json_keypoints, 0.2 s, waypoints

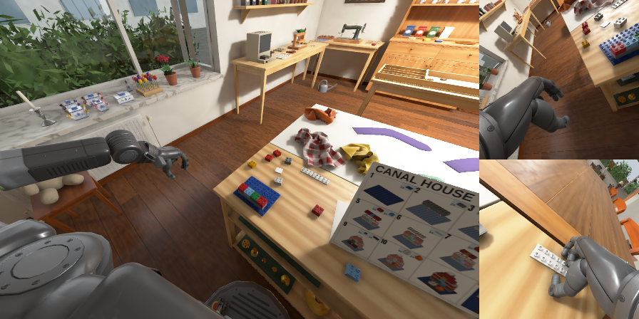R 323 -821 -4, 0 0 -100, -26 -96 0, 28, tips 16 17 106, 16 77 107, 6 43 74, -10 40 67, -21 39 60. L 359 430 132, 0 0 -100, -100 9 0, 42, tips 15 -18 124, 24 -75 125, 7 -75 126, -10 -41 66, -21 -39 60. Base. Head 25 42. Camera 90 35 594, 64 31 -70, 42 -91 -2
{"right": {"points": [322.8, -821.2, 116.0, 329.0, -798.2, -4.1, 316.3, -844.4, -4.0], "thumb": [16.4, 17.1, 106.5], "index": [16.1, 76.7, 107.2], "middle": [6.3, 43.3, 74.5], "ring": [-10.0, 40.0, 66.5], "little": [-21.4, 39.0, 60.2]}, "left": {"points": [358.8, 429.8, 252.3, 328.5, 432.8, 132.1, 390.3, 427.0, 132.4], "thumb": [14.7, -17.9, 124.3], "index": [24.1, -74.8, 125.1], "middle": [6.6, -75.1, 125.6], "ring": [-9.6, -40.6, 66.0], "little": [-21.0, -39.4, 59.7]}, "base": [0.0, 0.0, 0.000], "head": [0.431, 0.733]}

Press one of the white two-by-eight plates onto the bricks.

{"right": {"points": [323.2, -820.6, 113.8, 328.2, -800.7, -6.2, 317.4, -840.5, -6.2], "thumb": [16.4, 22.1, 106.5], "index": [16.1, 71.7, 108.2], "middle": [6.3, 43.3, 73.8], "ring": [-10.0, 40.0, 65.7], "little": [-21.5, 39.1, 59.7]}, "left": {"points": [359.0, 429.2, 252.4, 328.7, 432.3, 132.3, 390.5, 426.5, 132.6], "thumb": [14.7, -17.7, 124.3], "index": [24.1, -75.4, 125.1], "middle": [6.6, -75.0, 125.6], "ring": [-9.6, -40.5, 65.7], "little": [-21.2, -39.5, 59.5]}, "base": [0.0, 0.1, 0.000]}
